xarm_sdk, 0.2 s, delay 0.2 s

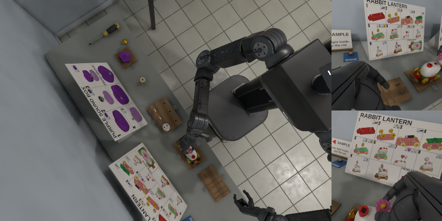R 512 -13 900, 2 53 -85, 100 -3 0, 10, tips 13 23 105, 13 54 106, 6 38 53, -8 36 47, -18 35 43. L 435 286 927, -24 -72 -65, -97 14 20, 21, tips 13 -16 105, 13 -63 106, 5 -36 62, -9 -34 55, -18 -33 50. Base. Camera 559 -168 2058, -5 -7 -100, -82 57 1
right.set_servo_cartesian([511.8, -13.2, 899.8, -180.0, -32.1, 88.3])
right.set_gripper_position(104)
right.move_thumb(12.8, 23.3, 104.7)
right.move_index(12.9, 53.8, 105.6)
right.move_middle(5.7, 37.6, 52.9)
right.move_ring(-8.2, 36.0, 47.0)
right.move_little(-18.3, 34.8, 42.9)
left.set_servo_cartesian([435.0, 286.0, 927.0, 162.7, -46.8, -85.3])
left.set_gripper_position(222)
left.move_thumb(12.8, -15.7, 104.7)
left.move_index(12.6, -62.7, 105.5)
left.move_middle(5.3, -36.2, 61.9)
left.move_ring(-8.8, -34.2, 55.3)
left.move_little(-17.8, -32.9, 49.7)
base.move(0.0, 0.0, 0.0)

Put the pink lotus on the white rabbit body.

right.set_servo_cartesian([511.5, -10.7, 882.4, -180.2, -32.1, 88.3])
right.set_gripper_position(0)
right.move_thumb(13.7, 32.7, 102.3)
right.move_index(13.9, 44.4, 103.1)
right.move_middle(5.6, 37.1, 53.6)
right.move_ring(-8.4, 35.3, 47.6)
right.move_little(-18.0, 34.9, 43.0)
left.set_servo_cartesian([435.1, 285.8, 927.0, 162.7, -46.8, -85.3])
left.move_thumb(12.9, -15.5, 104.7)
left.move_index(12.6, -62.1, 105.5)
left.move_middle(5.3, -36.2, 61.8)
left.move_little(-17.4, -33.0, 49.6)
base.move(0.0, 0.2, 0.0)
